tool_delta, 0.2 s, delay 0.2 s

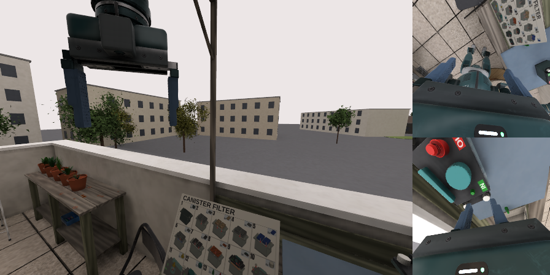R 613 339 278, -16 97 15, -67 0 -74, 41. L -113 0 210, 0 100 0, 96 0 29, 110. Base. Camera 607, 0 14 99, 100 0 0

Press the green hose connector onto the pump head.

R418544570494508473500 L500500500 B500500500
